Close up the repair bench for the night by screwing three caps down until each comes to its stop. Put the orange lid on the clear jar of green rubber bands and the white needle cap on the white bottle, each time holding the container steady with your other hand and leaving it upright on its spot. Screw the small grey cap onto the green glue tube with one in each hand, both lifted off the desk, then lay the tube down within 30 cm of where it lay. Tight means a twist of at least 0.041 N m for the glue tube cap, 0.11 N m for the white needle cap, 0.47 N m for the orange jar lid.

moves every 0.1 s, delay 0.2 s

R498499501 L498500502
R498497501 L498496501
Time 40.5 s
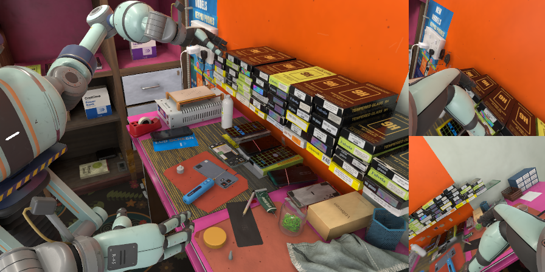C532 R476598341507543590600502491096t515488623i521606624m504606625r487607622e391633276 L511566486587548486486497401096t515512623i521394624m504394625r487393622e406554526

R499491500e504492503 L498491501e517497499
R499483500e504483503 L498483501e516488499
R499475501e505477502 L498475502e516482499
R498473501e507476502 L497473502e517483499
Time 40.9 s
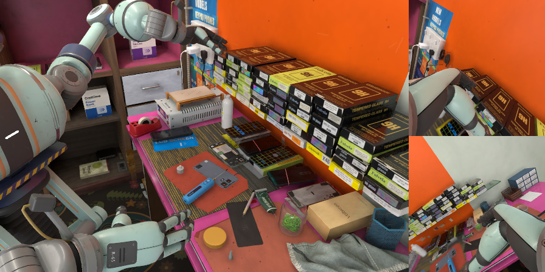C532 R476594341507543590600502491096t515488623i521606624m504606625r487607622e391630276 L511562486587548486486497401096t515512623i521394624m504394625r487393622e406550526

R498474501e506477502 L497474502e518484499
R499477500e504479503 L498478501e517484499
R499479500e504479503 L498480501e517483499
R498479500e504479503 L498479501e517483499
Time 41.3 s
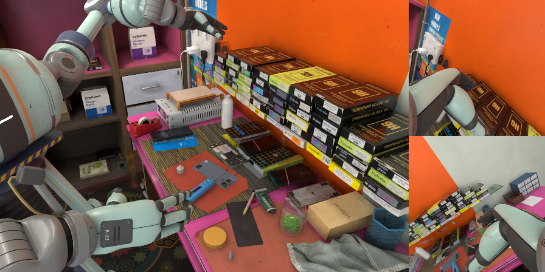C532 R476584341507543590600502491096t515488623i521606624m504606625r487607622e392620276 L511552486587548486486497401096t515512623i521394624m504394625r487393622e406541526

R498478501e504479503 L498477502e517483499
R498479501e504479503 L497479502e517483499
R499483501e502481504 L497484502e517484499
R499491501e501489504 L498492501e517491499
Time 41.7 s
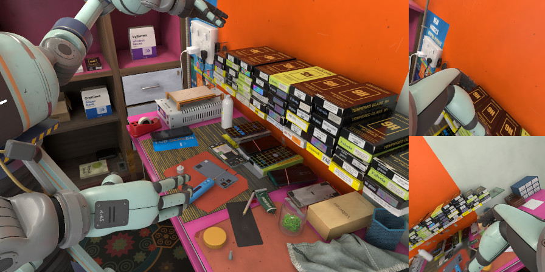C532 R476575341507543590600502491096t515488623i521606624m504606625r487607622e392611276 L511543486587548486486497401096t515512623i521394624m504394625r487393622e406532526

hold
hold
hold
hold
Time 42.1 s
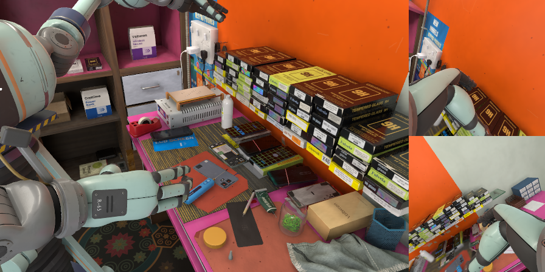C532 R476574342507543590600502491096t515488623i521606624m504606625r487607622e391608276 L511541486587548486486497401096t515512623i521394624m504394625r487393622e405528526

R498498500
hold
Ri501500500m501500500r500484501
Ri502500500r500456492
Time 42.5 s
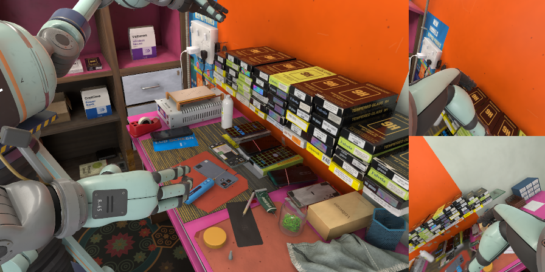C532 R476573341507543590600502491096t515488623i521606624m504606625r487607622e391608276 L511541486587548486486497401096t515512623i521394624m504394625r487393622e405528526

Rm502500500r502437465
Ri502500500r503451448
Rr503477456
Rr501496478
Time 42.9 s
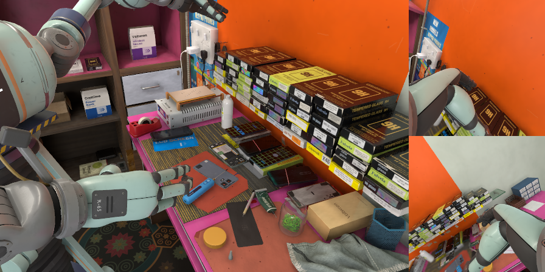C532 R476573341507543590600502491096t515488623i523605624m506606625r489543591e391608276 L511541486587548486486497401096t515512623i521394624m504394625r487393622e405528526

Rr500499493
Rt500501500i500496501m500499500r500501496 Lt500499500i500501500m500501500r500501500
R497502503503499504500t500504501i500493501m500496500r500501497 L498505502495498501500t500496501i500504501m500504500r500505500
R494507507507498508500t500507501i500493501m500492500 L499513502489495502500t500493501i500507501m500508500r500508500
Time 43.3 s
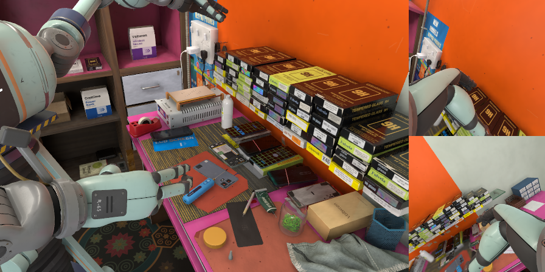C532 R476573341507543590600502491096t515488623i524604625m506606625r490539568e391608276 L511541486587548486486497401096t515512623i521395624m504394625r487393622e405528526

R492511511510497513500t500508501i500495500m500490500 L501518502485493502500t500492501i500508501m500505500r500505500
R490513513513496517500t500507501i500495500m500495500 L501519501485493503500t500493500m500505500r500505500
R489514515516495521500t500505500i500496500m500495500 L501519501484493503500t500498500i500501500m500501500r500504500
R487514516518495523500t500507501 L500520501484492503500t500489501i500505501m500505500
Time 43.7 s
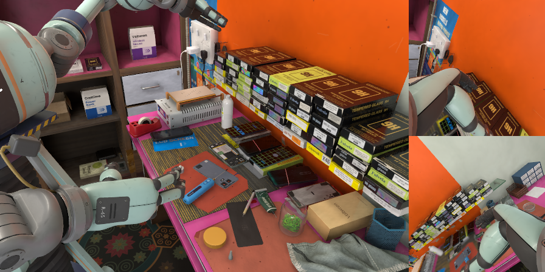C532 R473577345496531595598521497085t515497624i524596625m506597625r490540566e390611278 L512548486586548485495478403086t515503624i521404626m504401625r488400622e409532526

R485512517519494524500t500499500i500499500m500499500 L499523501481490504500t500499500i500501500m500502500
R485510517519494525500t500501500m500499500 L498529500478487505500t500495500i500502500m500501500
R487508516519494526500t500510500i500495500m500494500r500500498e503514517 L497532500476484506500t500505499i500498499m500501500
R488505516520493526500t500498500i500500499m500499500r499500500 L497533499476482506500
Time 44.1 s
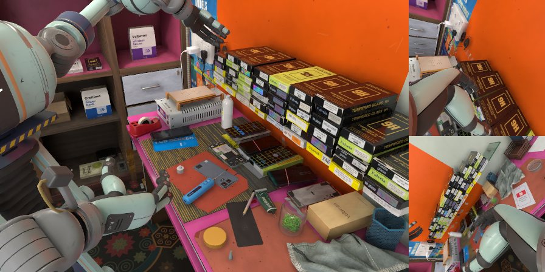C532 R467581352483501598584552515080t515499625i524593626m506595625r490540566e388617282 L513558485586548484511451413078t515498625i521406626m504404625r488404622e414536527

R489502514520493526500t500498500i500501500r500500501 L496532498477482507500m500501500
R490500513520493526500t500495499r500500501 L494531497478481507500
R492498512520493526500 L492530496479480507500
R494497511520493527500 L491529495479480508500
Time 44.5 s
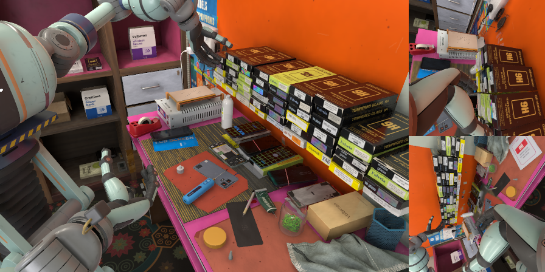C532 R463581358480465591557572540078t515500625i524593625m506593625r490540566e386623289 L512572484585552490537428441082t515502624i521404625m504405625r488404622e418540526

R497495509520493527500 L490529494480479509500
R500494507520493526500 L490529493481478509500
R503494506520493526500 L490527492481478509500
R505493505519493526500 L489526491482478510500
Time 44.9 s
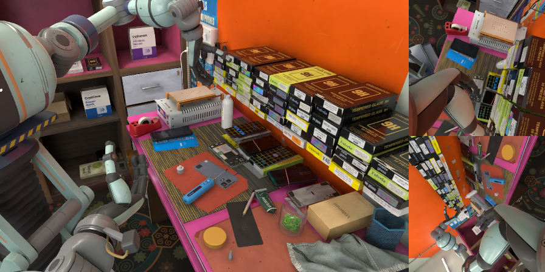C532 R463579360491434574522571566078t515500624i524594625m506594625r490540566e385627295 L509585481579561499559422480082t515502624i521404625m504405625r488404622e422543526

R507493504519493526500 L488524490483477511500
R509493503519493526500 L487523489484476512500
R513494502519493526500 L487522488484476512500
R515496501519493526500 L488522487484476512500
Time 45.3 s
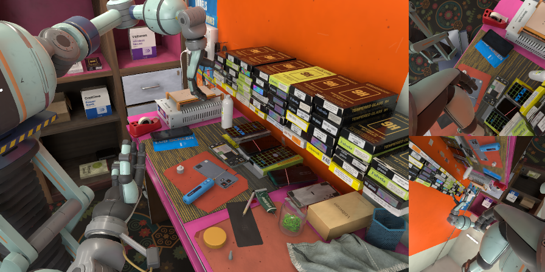C532 R467575361514416553490552585078t515500624i524594625m506594625r490540566e384631302 L504596477568573507571433521082t515502624i521404625m504405625r488404622e424546525

R517497501519493526500 L488520486485476513500
R519498501518493525500 L488519485486476514500
R521499502518493525500 L489517484486476514500
R522501502518493525500e511498506 L489515483486476515500
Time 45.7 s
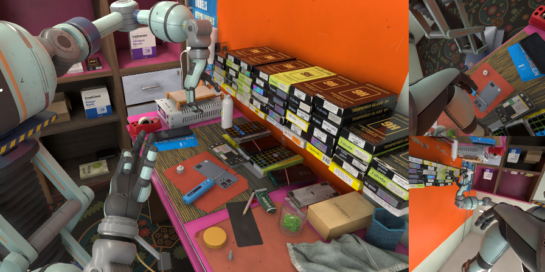C532 R476575360542415532466518592078t515500624i524594625m506594625r490540566e385634308 L499606470549587511567455559082t515502624i521404625m504405625r488404622e427549525

R524504503517493525500 L490513483487476515500
R525505503516493525500 L492512482487476516500
R525507504515493525500 L493511481487476516500
R526509506515493525500 L494511481487476517500
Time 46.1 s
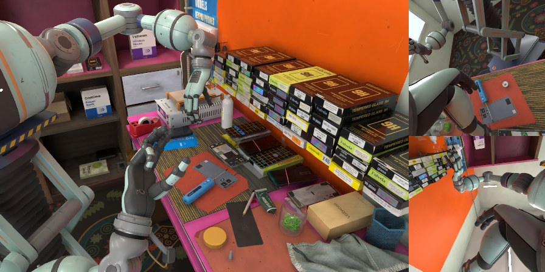C532 R488577361569430518456480588078t515500624i524594625m506594625r490540566e387634312 L495612462525597506547483586082t515502624i521404625m504405625r488404622e429551524

R526511507515493526500 L496509480488476517500
R525513509514494526500 L498508480488476517500
R525515509513494525500 L501506480487476518500
R525517511512494525500 L502506480487476518500
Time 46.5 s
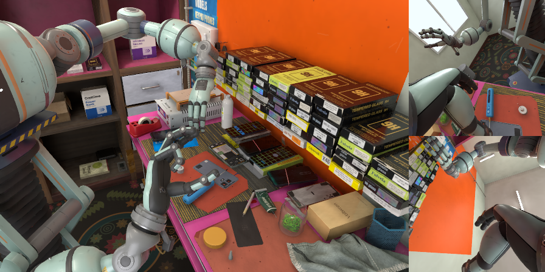C532 R500583363589456514462447576078t515500624i524594625m506594625r490540566e389634315 L493616453499600492515508599082t515502624i521404625m504405625r488404622e431555524

R524519513512495526500 L504506480488477518500
R522521515511495526500 L507505481488477518500
R520522516510495526500 L510505482487477518500
R518524517509495526500 L512505483487476518500
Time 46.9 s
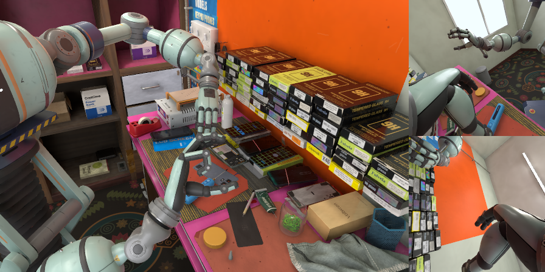C532 R512593369598489517481423561078t515500624i524594625m506594625r490540566e394633317 L495619443479593471476524594082t515502624i521404625m504405625r488404622e433560523

R516525518508496526500 L514506483488477518500
R514526518507497527500 L516506484488477518500
R512528519506497527500 L518507485487477518500
R509529519505497527500 L521507486487477517500
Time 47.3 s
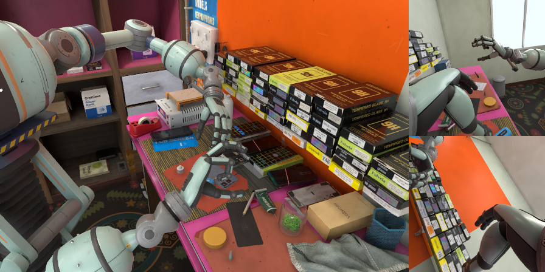C532 R519605376594524524509414551078t515500624i524594625m506594625r490540566e400629315 L501621434470578446440528575082t515502624i521404625m504405625r488404622e435566521

R505530519504498528500 L522509486488477516500
R503531517502499529500 L523510487488477516500
R499531516500500529500 L525512489488477515500
R495531514498501528500 L526514489489476514500
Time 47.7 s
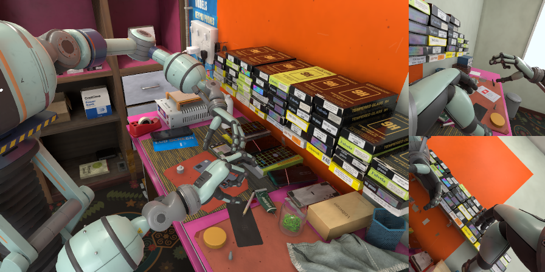C532 R522620385576558529542422546078t515500624i524594625m506594625r490540566e409622312 L512624427474559423413520545082t515502624i521404625m504405625r488404622e437574519

R491532511497502528500 L528516489490476513500
R488530508495503528500e528470497 L528517488491476512500
R485527504493503528500e526471500 L529518488492475510500
R484525500492504526500e523475504 L529518486493475509500
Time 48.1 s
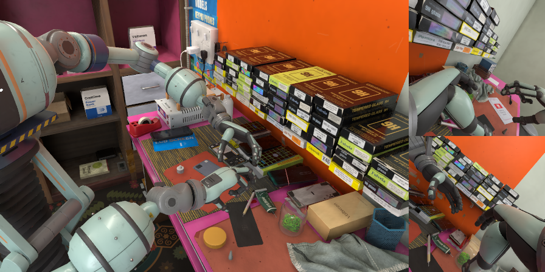C532 R518635389548585524571447547078t515500624i524594625m506594625r490540566e418613310 L525630422493542410401506510082t515502624i521404625m504405625r488404622e440584514

R482521497491505523500e518481507 L528518484495475507500e517531471
R482516495491505520500 L527516482498475505500e517534466
R485510494492504516500 L524512482501477503500
R488507494493503512500 L520507482503479500500
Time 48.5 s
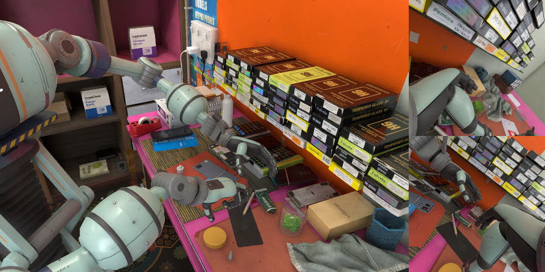C532 R510644387517598511587480546078t515500624i524593625m506594625r490540566e424606311 L540637415522536409404494474082t515502624i521404625m504405625r488404622e443597505

R489505494494503510500 L516501484504483498500
R491504495495503508500 L511498486504487498500
R493502497496502505500 L509495489504490497500
L506496491504492497500
